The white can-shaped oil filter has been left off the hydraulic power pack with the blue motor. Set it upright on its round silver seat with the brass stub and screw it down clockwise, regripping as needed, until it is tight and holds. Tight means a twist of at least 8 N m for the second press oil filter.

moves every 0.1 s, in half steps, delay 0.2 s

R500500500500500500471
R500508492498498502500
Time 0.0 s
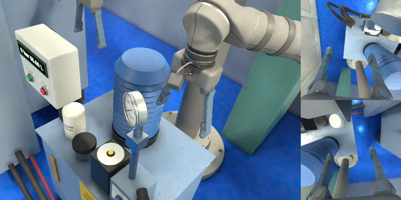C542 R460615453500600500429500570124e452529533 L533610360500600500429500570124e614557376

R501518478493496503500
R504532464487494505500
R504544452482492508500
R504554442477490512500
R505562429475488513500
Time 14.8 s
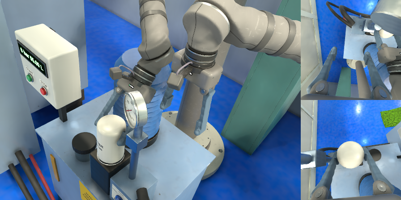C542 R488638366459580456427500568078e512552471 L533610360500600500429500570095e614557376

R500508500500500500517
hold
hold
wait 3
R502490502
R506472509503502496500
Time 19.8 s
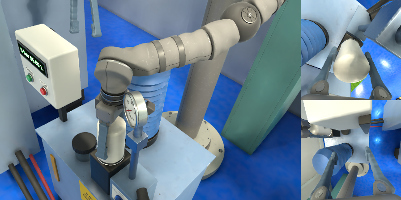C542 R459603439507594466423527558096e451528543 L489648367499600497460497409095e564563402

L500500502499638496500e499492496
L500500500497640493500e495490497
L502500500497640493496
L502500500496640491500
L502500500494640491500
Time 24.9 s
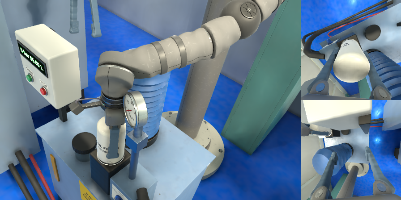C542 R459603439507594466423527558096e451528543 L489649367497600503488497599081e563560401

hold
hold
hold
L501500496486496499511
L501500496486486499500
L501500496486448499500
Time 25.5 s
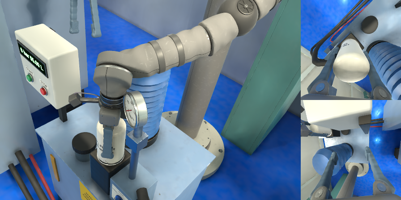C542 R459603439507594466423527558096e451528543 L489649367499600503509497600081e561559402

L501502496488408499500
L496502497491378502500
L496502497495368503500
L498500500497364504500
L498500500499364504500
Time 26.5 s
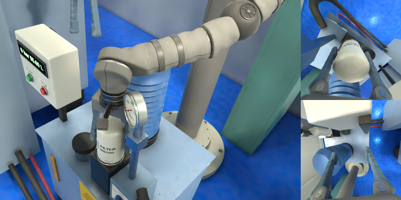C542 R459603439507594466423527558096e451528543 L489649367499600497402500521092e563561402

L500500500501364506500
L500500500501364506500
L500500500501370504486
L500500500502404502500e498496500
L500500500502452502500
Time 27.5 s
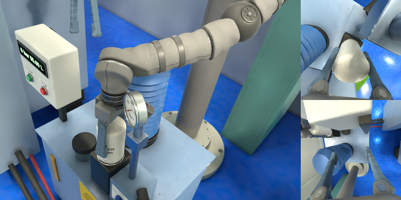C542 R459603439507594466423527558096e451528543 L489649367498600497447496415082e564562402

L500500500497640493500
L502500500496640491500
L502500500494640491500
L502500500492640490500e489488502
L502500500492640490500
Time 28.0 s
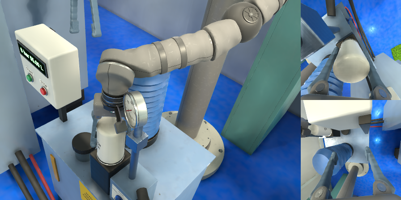C542 R459603439507594466423527558096e451528543 L489649367496600499400496500081e565562401

L502500498490640490500
L504500499488640489500
L504500499488640491500
L503500496485634493500
L503500496485596493500
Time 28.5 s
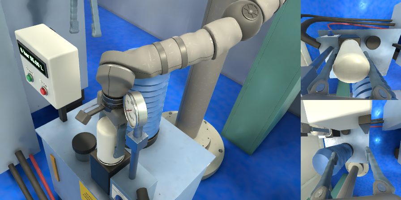C542 R459603439507594466423527558096e451528543 L489649367496600502449496586081e564561401

hold
L503500496484518497500
hold
hold
hold
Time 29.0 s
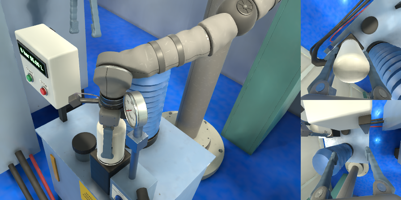C542 R459603439507594466423527558096e451528543 L489649367498600503509497600081e561559403

L501500494486496499511
L501500494486486499500
L501500494486448499500
L501500494486408499500
L499500496489378502500e516510491
L498502500495368503500e507502495
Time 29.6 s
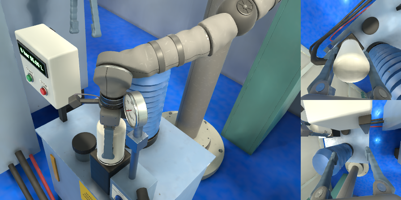C542 R459603439507594466423527558096e451528543 L489649367499600502500498600092e561560402

L500502500499364504500
L498500500501362504500
L498500500501362504500
L500500500501364504500
L500500500501364504500
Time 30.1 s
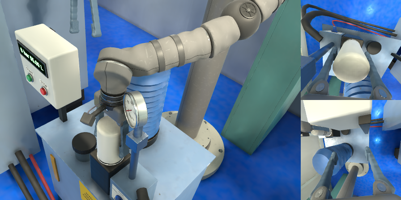C542 R459603439507594466423527558096e451528543 L489649367499600497419501558092e563561402

L500500500501364506500
L500500502501364506500
L500500500501364504500
L500500500501364504500e498498500
L500500500501370504486
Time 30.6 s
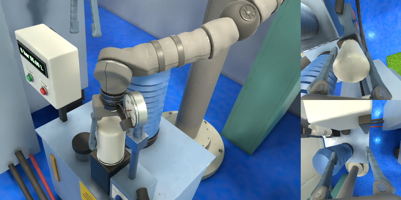C542 R459603439507594466423527558096e451528543 L489649367499600497408498462092e563562402

L500500500501404504500
L500500500502452502500
L500500500500522500500
L500500500498582498500
L500500500499620496500
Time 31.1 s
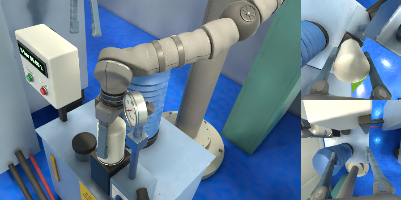C542 R459603439507594466423527558096e451528543 L489649367499600497463497407082e563562402

L500500500497636493495
L500500500497640493500
L502500500495640493500
L502500500493640492500
L502500498493640492500e492488500
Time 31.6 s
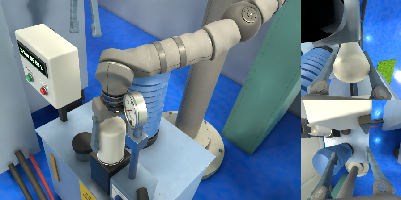C542 R459603439507594466423527558096e451528543 L489649367497600498408497460081e564563402

L502500498491640492500
L502500498491640492500
L502500498489640492500
L502500498488640491500
R500500500 L503500496487640493500
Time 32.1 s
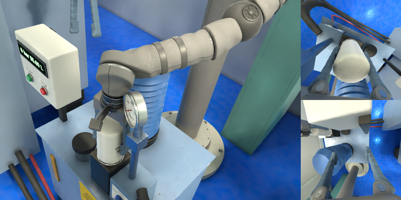C542 R459603439507594466423527558096e451528543 L489649367496600500419497559081e564561401

L503500496485632493500
L503500496485594495500
L501500496484552497500
hold
hold
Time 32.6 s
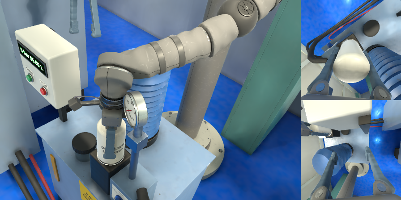C542 R459603439507594466423527558096e451528543 L489649367498600503501497600081e561559402

hold
L501500494
hold
L501500494484498499510
L501500494484494499500
L501500494484468499500
L501500494486426499500
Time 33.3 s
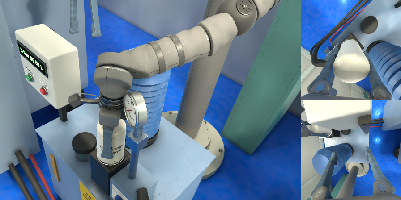C542 R459603439507594466423527558096e451528543 L489649367498600504510497599081e561559403

L497500495489390502500e514508491
L496502497495372503500
L498500500499366504500
L498500500501364504500
L500500502501362504500
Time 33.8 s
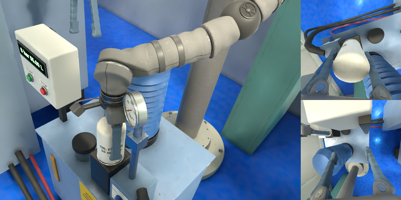C542 R459603439507594466423527558096e451528543 L489649367499600497457502590091e563561401

L500500502501362504500
L500500500501364504500
L500500500501364504500e500500498
L500500500501364504500e500498498
L500500500501364504500
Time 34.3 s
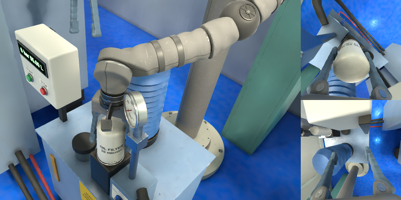C542 R459603439507594466423527558096e451528543 L489649367499600497401499511091e563562402

L500500500501364504500
L500500500501364504500
L500500500501386504487
L500500500501424504500
L498500500500486502500
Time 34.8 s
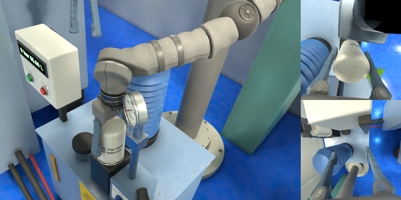C542 R459603439507594466423527558096e451528543 L489649367499600497438497422091e563562403

L500500500498554498500
L500500500499604496500
L500500500499630496500
L500500500499638496500e501494494
L500500500499640496500e501492494
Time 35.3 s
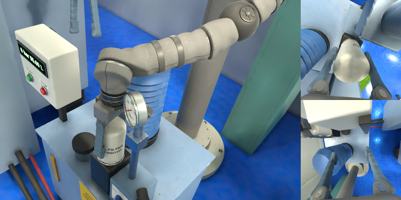C542 R459603439507594466423527558096e451528543 L489649367499600497439497421091e563562403

L500500500499640496500
L502500500497640493500
L502500500497640493496
L502500500496640491500
L502500500494640491500
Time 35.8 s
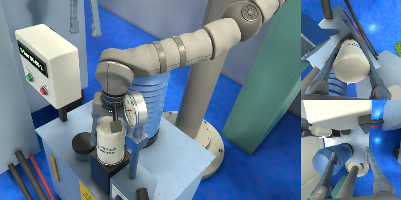C542 R459603439507594466423527558096e451528543 L489649367497600497401497511081e564562401

L502500498492640490500
L502500498490640490500
L502500498489640492500
L503500496488616491500
L503500496487572493500e500496498
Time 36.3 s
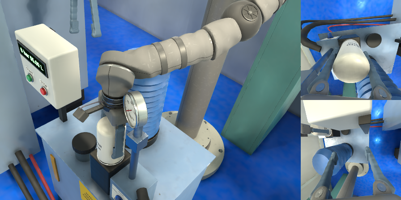C542 R459603439507594466423527558096e451528543 L489649367496600501459498591081e564561401

hold
hold
hold
hold
L501500496488496499511
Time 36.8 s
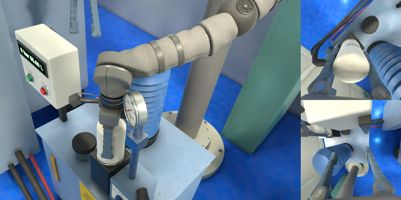C542 R459603439507594466423527558096e451528543 L489649367499600502510498600081e561559402

L501500496488484499500
L501500496488448499500
L501500496490408500500
L499500496491378502500
L496502497495366503500
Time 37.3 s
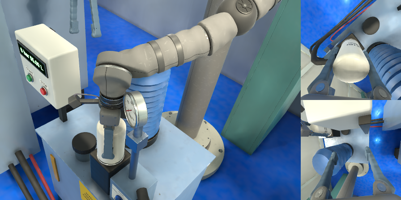C542 R459603439507594466423527558096e451528543 L489649367500600501500499600088e561559403

L498500500499364504500
L500500500499364504500
L500500500501364504500
L500502500501364504500e505502497
L498500502501364506500e503500496
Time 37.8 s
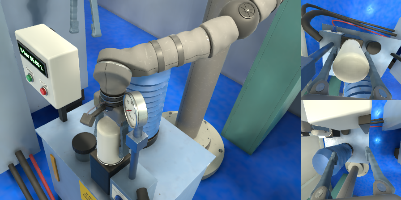C542 R459603439507594466423527558096e451528543 L489649367499600497419501558092e563561402

L500500500501362504500e503500496
L500500500501362504500
L500500500501364504500
L500500500501364504500
L500500500501370504487
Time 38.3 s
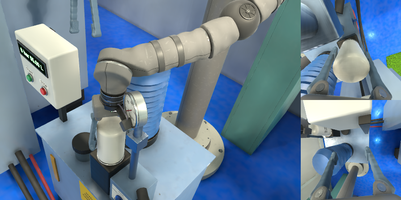C542 R459603439507594466423527558096e451528543 L489649367499600497408498461092e563561402

L500500500501404504500
L500500500500452502500
L500500500500524500500
L500500500498582498495
L500500500499620496500
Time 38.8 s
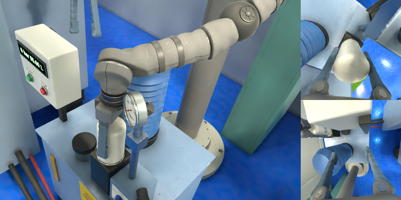C542 R459603439507594466423527558096e451528543 L489649367499600497464497407082e563562403

L500500500497636493500e496492497
L500500500495640493500e495490497
L502500500495640493500
L502500500493640492500
L502500498493640492500
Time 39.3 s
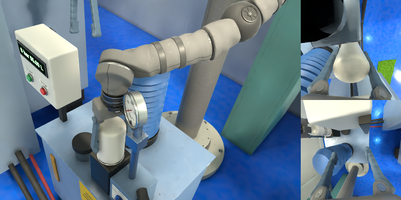C542 R459603439507594466423527558096e451528543 L489649367497600498413497451081e564562401

L502500498491640492500
L502500498491640492500
L502500498489640492500
L502500498488640491500
L503500496488640491500
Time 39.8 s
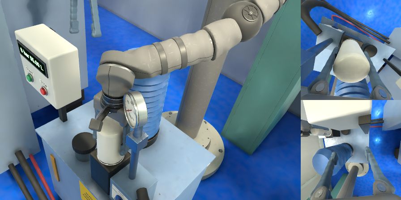C542 R459603439507594466423527558096e451528543 L489649367496600500419497559081e564562401

L503500496485632493500
L503500496485594495500
L501500496484550497500
hold
hold
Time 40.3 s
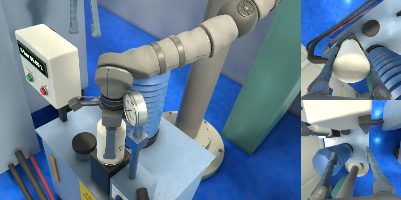C542 R459603439507594466423527558096e451528543 L489649367498600503501497600081e561560403

hold
L501500494
L501500494484498499510
L501500494484496499500
L501500494484470499500e519510488
L501500494486428497500e519510490
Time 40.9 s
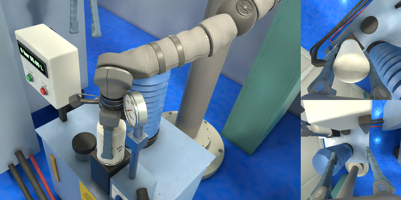C542 R459603439507594466423527558096e451528543 L489649367498600503509497600081e561559403

L499500496488390499500e514508491
L496502497495370503500
L496500499497364504500
L498500500499364504500
L498500500501364504500
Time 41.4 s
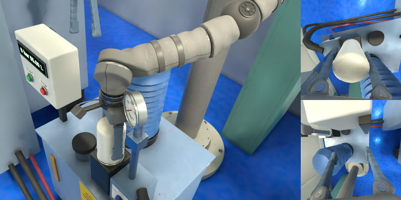C542 R459603439507594466423527558096e451528543 L489649367499600497448502586091e563561402

L500500500501364504500
L500500500501362504500
L500500500501364504500
L500500500501364504500
L500500500501364504500e505502497
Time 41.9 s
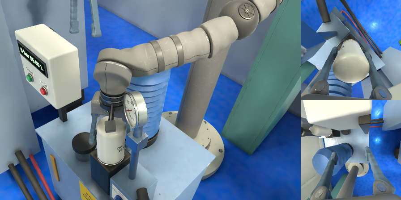C542 R459603439507594466423527558096e451528543 L489649367499600497400499501091e562561403

L500500502501364504500e505500495
L500500500501364506500
L500500500501386504487
L500500500502424502500
L500500500500486500500
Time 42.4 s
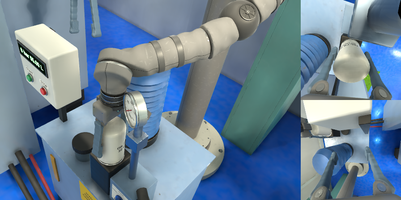C542 R459603439507594466423527558096e451528543 L489650367499600497445497416091e563562402

L500500500498554498500
L500500500498604498500
L500500500499630496500
L500500500499638496500
L500500500497640493495
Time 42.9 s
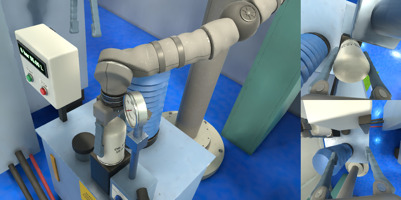C542 R459603439507594466423527558096e451528543 L489650367498600497432497427081e563562402

L502500500495640493500
L502500500495640493500e492490500
L502500500493640492500e489488502
L502500498491640492500e489490504
L502500498489640492500e491494504
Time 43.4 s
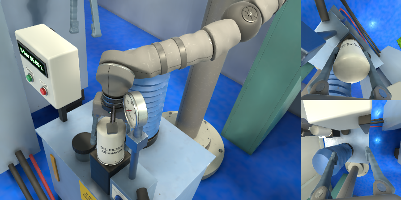C542 R459603439507594466423527558096e451528543 L489650367496600499402497521081e564562401

L502500498489640492500e491494504
L502500498488640491500
L503500496487640493500
L503500496485616493500
L503500496485572495500
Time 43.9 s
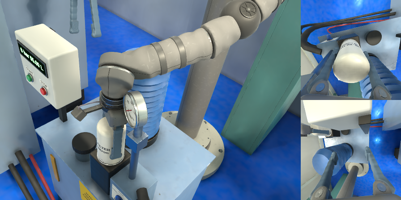C542 R459603439507594466423527558096e451528543 L489650367497600502468497595081e563560401

hold
hold
hold
hold
L501500494484496497511
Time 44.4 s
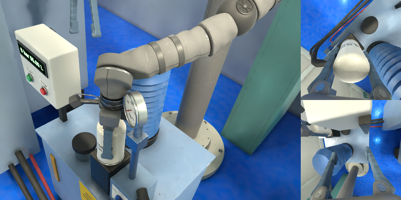C542 R459603439507594466423527558096e451528543 L489650367498600503509497600081e561559403

L501500494484486497500
L501500494486448497500
L499500496490408500500
L498502498493380503500
L498500500497368504500
L498502500499364504500
